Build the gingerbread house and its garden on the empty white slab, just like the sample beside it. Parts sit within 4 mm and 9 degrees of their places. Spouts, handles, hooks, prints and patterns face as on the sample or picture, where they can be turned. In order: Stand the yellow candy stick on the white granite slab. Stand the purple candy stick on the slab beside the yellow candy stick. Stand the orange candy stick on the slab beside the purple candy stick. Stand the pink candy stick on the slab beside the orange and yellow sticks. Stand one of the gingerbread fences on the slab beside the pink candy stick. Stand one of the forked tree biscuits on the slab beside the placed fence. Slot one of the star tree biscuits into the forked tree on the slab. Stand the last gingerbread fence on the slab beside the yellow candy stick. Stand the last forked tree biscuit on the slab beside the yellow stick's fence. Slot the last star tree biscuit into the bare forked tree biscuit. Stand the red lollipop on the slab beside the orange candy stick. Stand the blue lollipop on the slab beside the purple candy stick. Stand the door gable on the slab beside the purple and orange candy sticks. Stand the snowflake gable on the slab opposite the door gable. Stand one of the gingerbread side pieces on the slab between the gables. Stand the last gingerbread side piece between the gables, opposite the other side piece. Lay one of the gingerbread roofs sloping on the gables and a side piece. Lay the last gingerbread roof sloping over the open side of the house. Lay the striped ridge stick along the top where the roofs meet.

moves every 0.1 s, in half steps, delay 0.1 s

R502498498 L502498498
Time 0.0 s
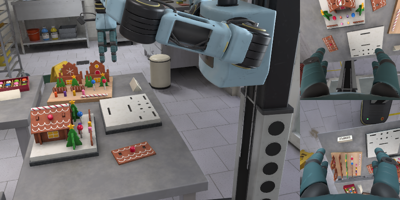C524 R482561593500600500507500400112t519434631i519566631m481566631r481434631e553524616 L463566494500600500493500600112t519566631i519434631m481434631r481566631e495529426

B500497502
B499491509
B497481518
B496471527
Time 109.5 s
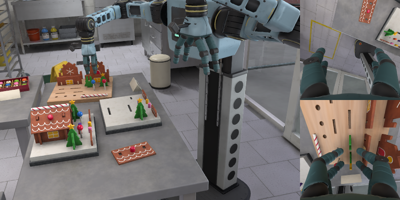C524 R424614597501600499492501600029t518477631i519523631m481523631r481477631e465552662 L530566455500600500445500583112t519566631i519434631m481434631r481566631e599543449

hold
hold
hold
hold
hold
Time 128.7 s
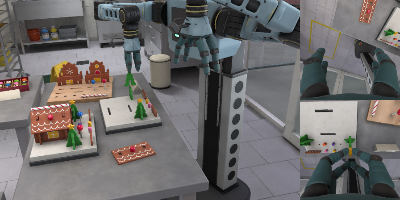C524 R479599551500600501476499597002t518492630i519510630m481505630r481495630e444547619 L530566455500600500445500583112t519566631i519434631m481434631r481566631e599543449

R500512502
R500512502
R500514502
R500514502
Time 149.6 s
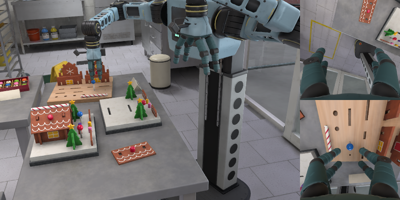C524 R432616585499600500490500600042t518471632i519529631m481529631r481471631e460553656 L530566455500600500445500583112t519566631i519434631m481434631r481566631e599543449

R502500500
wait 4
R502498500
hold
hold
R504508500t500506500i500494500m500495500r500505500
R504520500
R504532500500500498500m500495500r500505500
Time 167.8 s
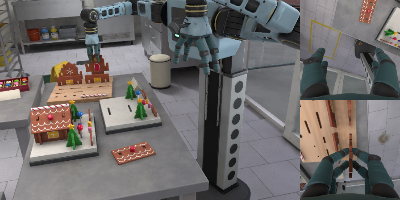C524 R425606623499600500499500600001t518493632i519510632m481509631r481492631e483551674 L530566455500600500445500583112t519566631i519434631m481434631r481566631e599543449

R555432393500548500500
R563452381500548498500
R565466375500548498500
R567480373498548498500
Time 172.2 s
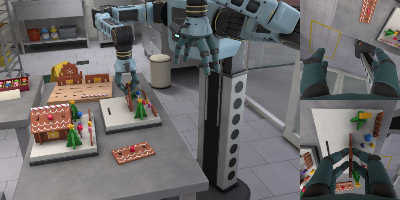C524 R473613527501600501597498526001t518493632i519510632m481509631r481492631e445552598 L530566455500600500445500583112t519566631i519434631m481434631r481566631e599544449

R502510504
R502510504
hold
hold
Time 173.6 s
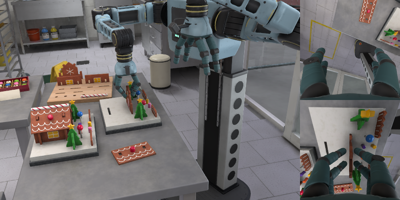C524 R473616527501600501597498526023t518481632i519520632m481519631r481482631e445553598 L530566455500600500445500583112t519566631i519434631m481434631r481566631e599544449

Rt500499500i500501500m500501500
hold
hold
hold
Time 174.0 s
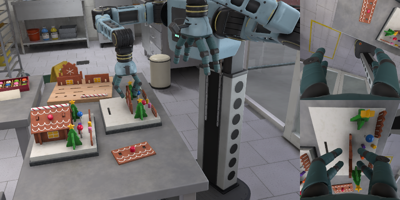C524 R473616527501600501597498526035t518475631i519525631m481525631r481475631e445553598 L530566455500600500445500583112t519566631i519434631m481434631r481566631e599544449

R500496504
R500492504
R500482504
R500472502
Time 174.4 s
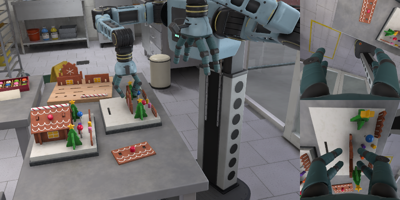C524 R473615527501600501597498526034t518475631i519525631m481525631r481475631e445553598 L530566455500600500445500583112t519566631i519434631m481434631r481566631e599544449

R500456502
R500442502
R500428502
R500418502
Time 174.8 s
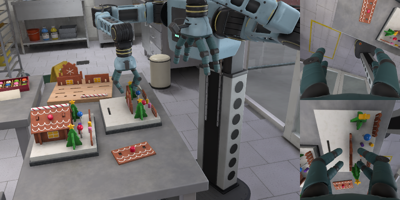C524 R473610527501600501597499526034t518475631i519525631m481525631r481475631e445550598 L530566455500600500445500583112t519566631i519434631m481434631r481566631e599544449

R492420510500496500500
R480432522500488500500
R462450544500478500500
R441462569500468500500e493484576
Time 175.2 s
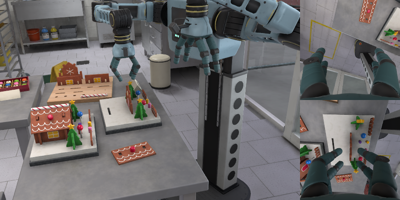C524 R472597528501600501596499528034t518475631i519525631m481525631r481475631e445545600 L530566455500600500445500583112t519566631i519434631m481434631r481566631e599544449

R423472591500462500500
R413478603500458500500
R409484607500458500500
R407488609500456500500
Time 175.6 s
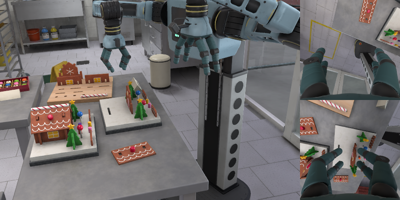C524 R461592540501600500589499546034t518475631i519525631m481525631r481475631e444544614 L530566455500600500445500583112t519566631i519434631m481434631r481566631e599543449

R407492609500456500500
R407496609500456502500
R407498609502456502500
R405500611502456502500
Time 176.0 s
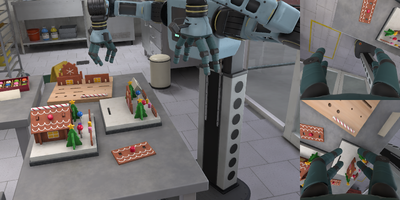C524 R446590557502600500575499566034t518475631i519525631m481525631r481475631e447546633 L530566455500600500445500583112t519566631i519434631m481434631r481566631e599543449

R405502609502456502500
R405502609500456502500
R407504609500456502500
R407506609500456502500
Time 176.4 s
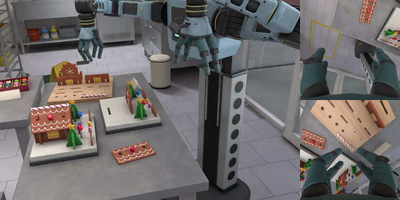C524 R431590574501600500557499582034t518475631i519525631m481525631r481475631e453547646 L530566455500600500445500583112t519566631i519434631m481434631r481566631e599543449

R407510609502456502500
R407510609502456502500
R407512609502456502500
R407516609500456502500
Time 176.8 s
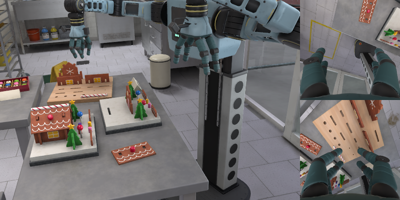C524 R415591592501600500535500594034t518475631i519525631m481525631r481475631e458549654 L530566455500600500445500583112t519566631i519434631m481434631r481566631e599543449

R407520609500456502500
R407524607500456502500e500498500 Le498500500
R413532601502458502500
R421538591502462504500
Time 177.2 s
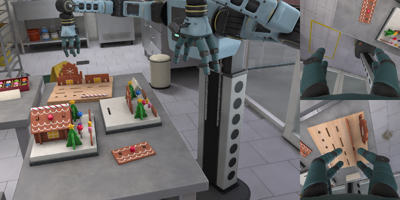C524 R400594609501600499511500599034t518475631i519525631m481525631r481475631e459549656 L530566455500600500445500583112t519566631i519434631m481434631r481566631e599543449

R441544571502468504500
R464544544500478504500
R484538522
R494526508
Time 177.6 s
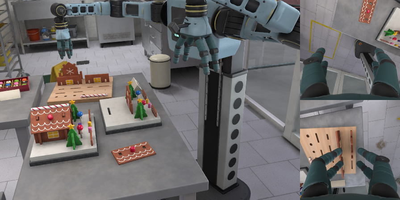C524 R389601621501600500492501600034t518475631i519525631m481525631r481475631e458550655 L530566455500600500445500583112t519566631i519434631m481434631r481566631e599543449

R500514502
hold
hold
R502500500
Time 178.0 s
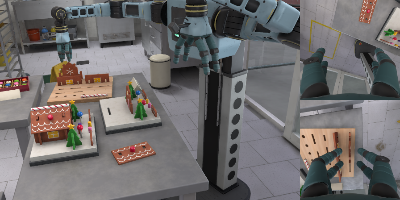C524 R388604622500600500490500600034t518475631i519525631m481525631r481475631e458551655 L530566455500600500445500583112t519566631i519434631m481434631r481566631e599543449

hold
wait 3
R504498498
hold
hold
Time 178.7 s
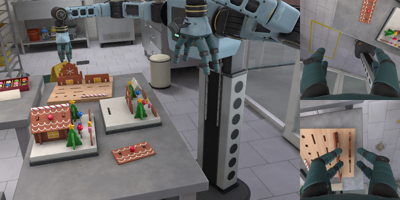C524 R388604622500600500490500600034t518475631i519525631m481525631r481475631e458551655 L530566455500600500445500583112t519566631i519434631m481434631r481566631e599543449

hold
R502514500t500505500i500494500m500495500r500505500
R502532500
R502556498502500498500t500505500i500494500m500495500r500505500
R502570498t500505500i500494500m500495500r500505500
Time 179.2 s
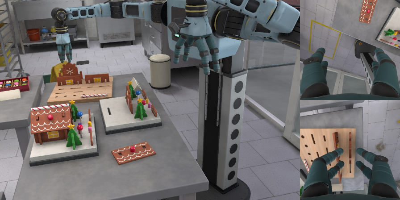C524 R389606622500600500490500600027t518478631i519522631m481522631r481478631e458551655 L530566455500600500445500583112t519566631i519434631m481434631r481566631e599543449

R502562498t500505500i500494500m500495500r500505500
R502546500t500505500i500494500m500495500r500505500
Rt500505500i500494500m500495500r500505500
Rt500505500i500494500m500495500r500505500
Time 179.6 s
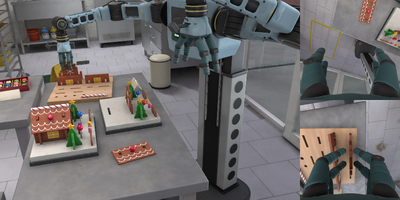C524 R388616622501600501490499600015t518484631i519515631m481516631r481484631e457553653 L530566455500600500445500583112t519566631i519434631m481434631r481566631e599543449

Rt500505500i500494500m500495500r500505500
R502500500t500505500i500494500m500495500r500505500
Ri500499500m500495500r500505500
Rt500500499i500499499m500495500r500501500
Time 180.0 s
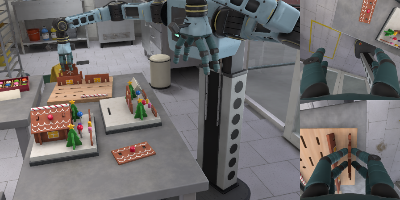C524 R389618622501600500490500600004t518489632i519510632m481511631r481489631e457553654 L530566455500600500445500583112t519566631i519434631m481434631r481566631e599543449

Rt500505497i500490496m500493497r500506497
Rt500510495i500482492m500486493r500513493
Rt500514494i500478489m500482490r500520490
Ri500480489
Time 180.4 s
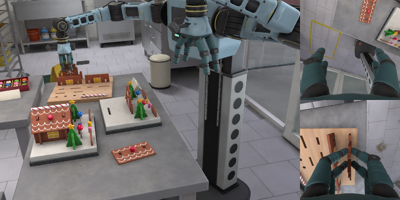C524 R389618622501600501490500600002t518490631i519508631m481508631r481490631e457553653 L530566455500600500445500583112t519566631i519434631m481434631r481566631e599543449

R504492500
R504486500
R502474500
R502462500
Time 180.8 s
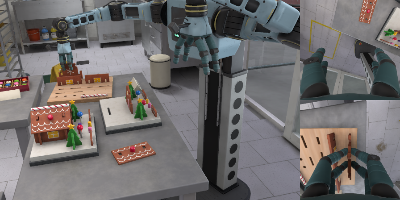C524 R389617622500600501490500600001t518491631i519508631m481508631r481491631e457553654 L530566455500600500445500583112t519566631i519434631m481434631r481566631e599543449

R506446496500508500500
R510430486500516500500
R526418466500528500500
R539412442500536500500
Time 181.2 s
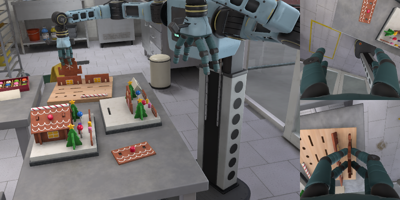C524 R389608621500600500495500600001t518491631i519508631m481508631r481491631e458552654 L530566455500600500445500583112t519566631i519434631m481434631r481566631e599543449

R555420417500542500500
R565432401500544500500
R573450391500544500500e490486482
R577464385500544498500e484484476
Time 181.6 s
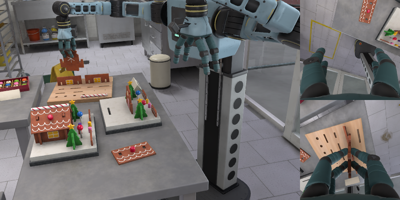C524 R397596608500600500518500598001t518491631i519508631m481508631r481491631e458550654 L530566455500600500445500583112t519566631i519434631m481434631r481566631e599543449

R579478383500544498500e480490472
R581486381500544498500e474492460
R581492379498544498500
R581498379498544498500
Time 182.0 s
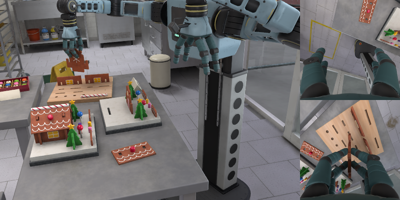C524 R410592589500600501541499591001t518491631i519508631m481508631r481491631e455548651 L530566455500600500445500583112t519566631i519434631m481434631r481566631e599543449

R581502379498544500500
R581506381498544500500
R581510381498544500500
R579514383498544498500
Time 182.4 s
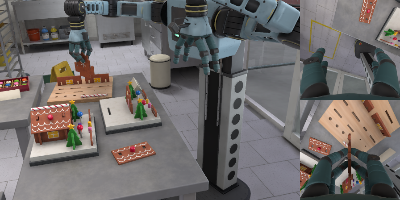C524 R422592569500600500562500578001t518491631i519508631m481508631r481491631e450547642 L530566455500600500445500583112t519566631i519434631m481434631r481566631e599543449

R579518383498544498500e471498408
R579520383500544498500e475496402
R579524383500544500500e481494400
R579528385498544500500e487502394 Le500498500
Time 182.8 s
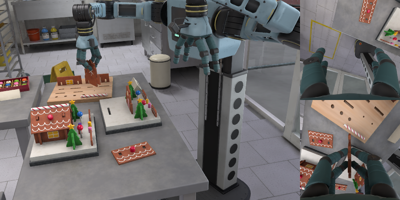C524 R435595550500600501580499561001t518491631i519508631m481508631r481491631e445547628 L530566455500600500445500583112t519566631i519434631m481434631r481566631e599543449

R577534387498544500500
R573538389498544500500
R567544401498542498500
R557548415498538500500
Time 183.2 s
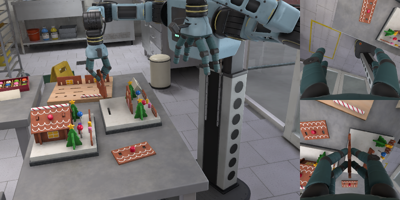C524 R447601532500600501592499539001t518491631i519508631m481508631r481491631e444548610 L530566455500600500445500583112t519566631i519434631m481434631r481566631e599543449

R539546444498528500500
R522542470
R508530490498508500500
R504520500
